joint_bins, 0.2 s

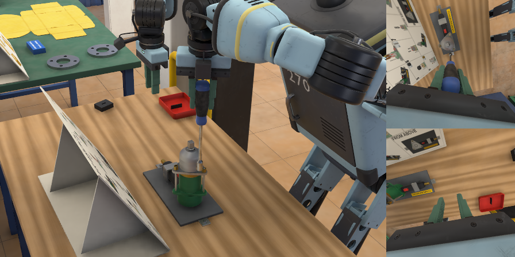R joints 134 56 -109 116 102 -85 58, 435 -269 210, 0 0 -100, 0 -100 0, 31. L joints 135 20 -93 95 113 -92 -44, 450 48 317, 0 -2 -100, -87 49 -1, 29. Torso joints 450. Base. Camera 925 925 849, -39 -76 -51, -89 45 2

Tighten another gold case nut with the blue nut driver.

128 128 128 128 128 128 128 72 134 123 118 115 132 132 201 0 128 128 128 128
